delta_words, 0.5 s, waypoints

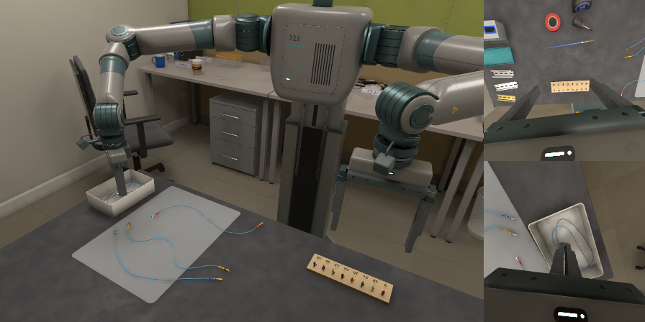R -373 626 908, 0 100 0, -46 0 89, 4. L 263 438 508, 0 100 0, -91 0 42, 128. Camera 659, 1 49 87, 100 -2 0

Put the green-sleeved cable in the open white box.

R right 1 down 6 near 2 tipaway 0 close 4 L right 0
